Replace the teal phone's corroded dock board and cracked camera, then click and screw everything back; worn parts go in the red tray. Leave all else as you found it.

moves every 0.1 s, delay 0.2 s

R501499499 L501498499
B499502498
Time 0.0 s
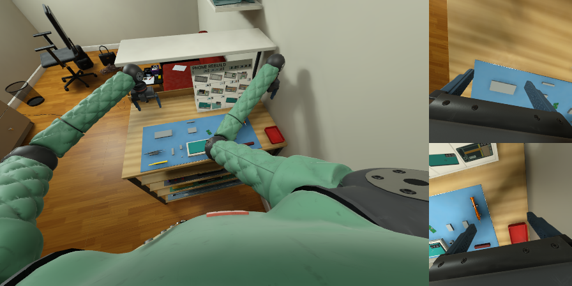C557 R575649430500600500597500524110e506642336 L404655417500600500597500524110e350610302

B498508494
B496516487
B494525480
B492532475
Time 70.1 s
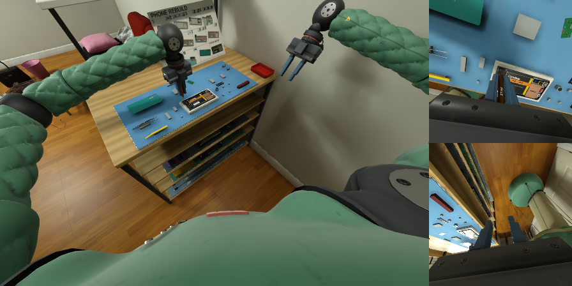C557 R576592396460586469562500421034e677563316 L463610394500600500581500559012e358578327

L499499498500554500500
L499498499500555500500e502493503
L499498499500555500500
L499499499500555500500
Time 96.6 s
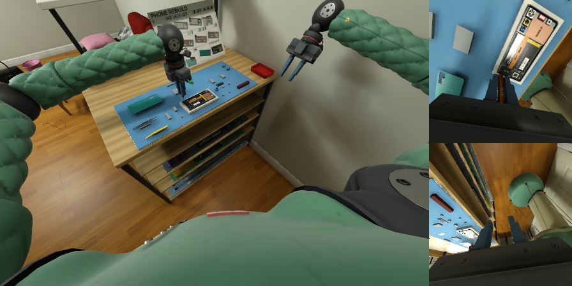C557 R576592396460586469562500421034e677563316 L463610394499600499582500443012e357569328

L499501499500446500500
L499501499500445500500
L499501499501445500500e504510501
L499501499501447500500
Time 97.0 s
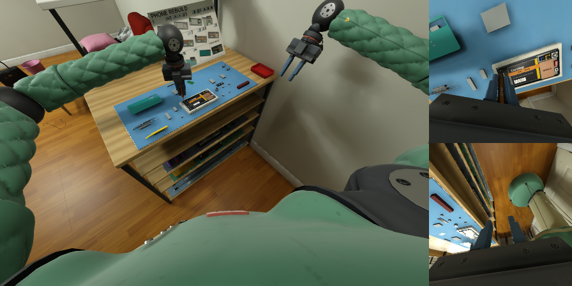C557 R576592396460586469562500421034e677563316 L463611394500600499598500521012e357572327

L499501499501445500500
L499501499500446500500e505509502
L499501499500446500500
L499501499501448500500
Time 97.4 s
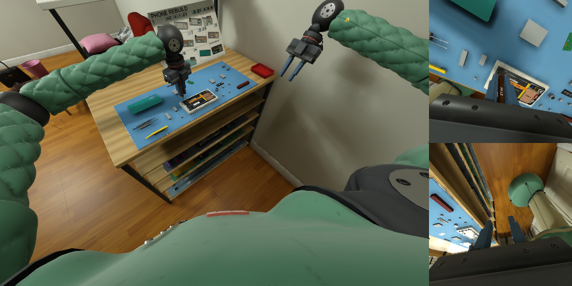C557 R576592396460586469562500421034e677563316 L463611394500600500553500585012e358576327

L499501499501462500500
L499501499500476500500
L499501499500489500500
hold
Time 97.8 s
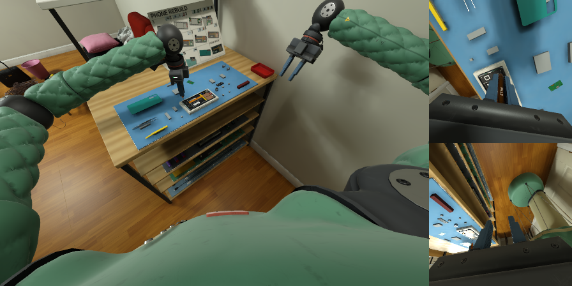C557 R576592396460586469562500421034e677563316 L463611394500600500491500600012e358579327

hold
L499495499
L500489499500501500500
L503487500500505500500
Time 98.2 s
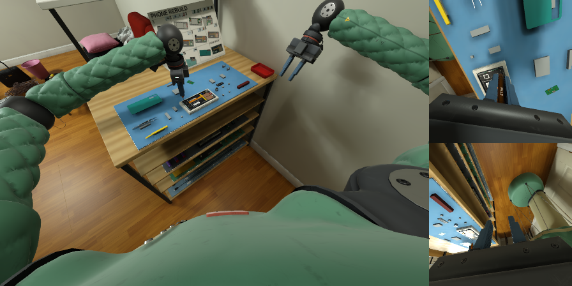C557 R576592396460586469562500421034e677563316 L463610394500600500485500599012e359580327

L507490502500511500500
L513494505501520500500e514493512
L519497508501529500500e519494515
L523498511500535500500e524494518
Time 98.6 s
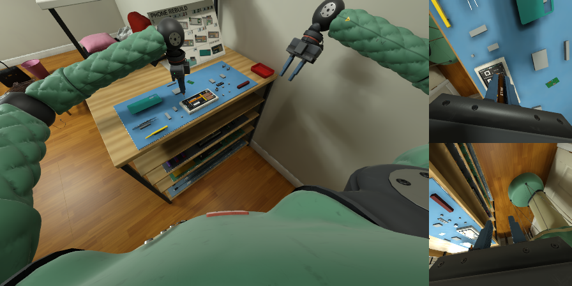C557 R576592396460586469562500421034e677563316 L465607395500600500497500600012e360578328

L526499512500538500500e525495518
L526498512500539500500e526493518
L526498511500540500500
L526498511500539499500
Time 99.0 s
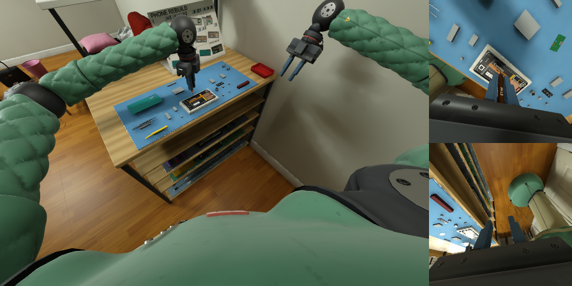C557 R576592396460586469562500421034e677563316 L476607400500600500548500588012e368574335

L526499511501538499500
L526498512501539500500
L525498512500539500500e529493515
L526498512500539500500e530491515
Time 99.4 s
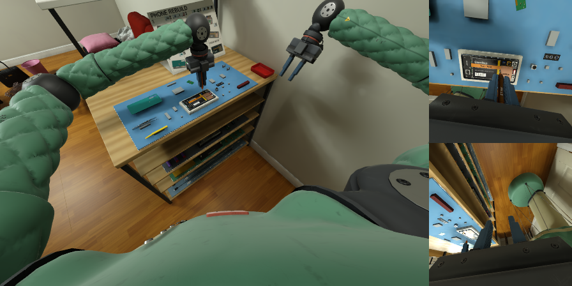C557 R576592396460586469562500421034e677563316 L487607405500600500589500546012e378572341

L526498512501540500500
L526499511501539499500
L526498511500539499500
L526498512500540500500
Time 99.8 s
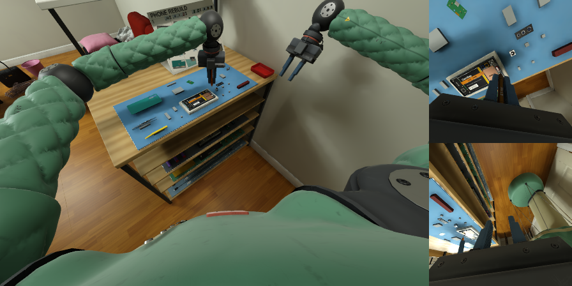C557 R576592396460586469562500421034e677563316 L499607411500600500599500488012e389568347

L526498512501539500500e534493512
L527498511501540500500e534492511
L526498511501540500500e534493510
L526498512500539500500
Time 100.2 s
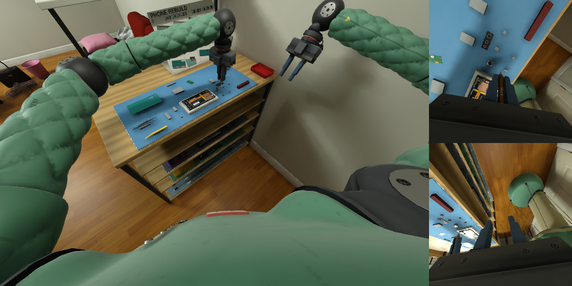C557 R576592396460586469562500421034e677563316 L510607417500600500576500434012e401565351

L525498512500538500500
L526498511501539499500
L526498511501539499500
L524498510501537500500e535496505
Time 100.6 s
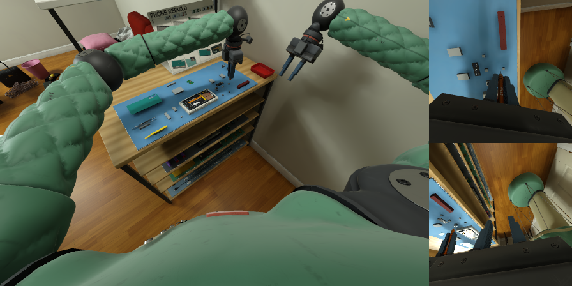C557 R575592396460586469562500421034e677563316 L522606422499600499526500404012e413562355

L521499509501531500500e532495504
L516499506500524500500
L510501504500517500500
L505506502501510500500
